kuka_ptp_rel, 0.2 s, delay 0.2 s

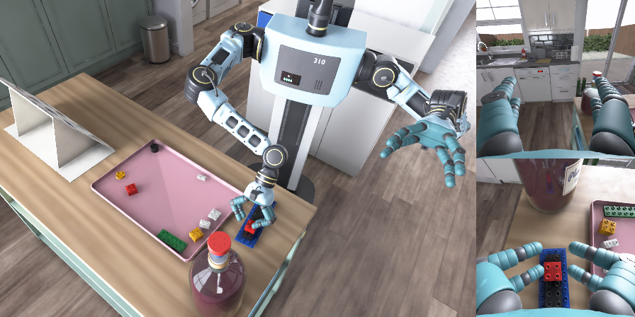R joints 87 14 -106 87 -135 73 6, 592 -27 860, 64 -11 -76, -16 -99 1, 31, tips 19 -24 109, 19 24 109, -19 24 109, -19 -24 109. L joints 12 63 18 132 -121 49 -71, 528 293 1214, 95 -30 -7, -31 -95 -6, 112, tips 19 66 131, 19 -66 131, -19 -66 131, -19 66 131. Torso joints 653. Base. Camera 1054 50 1660, -65 -17 -74, -32 94 6

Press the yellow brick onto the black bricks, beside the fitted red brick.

R: PTP_REL {A1 -0.22, A2 2.54, A3 -0.13, A4 -2.92, A5 -0.07, A6 -0.11, A7 0.40}
R: GRIP(32.0)
L: PTP_REL {A1 -0.11, A2 -0.06, A3 0.15, A4 0.00, A5 0.07, A6 0.01, A7 -0.10}
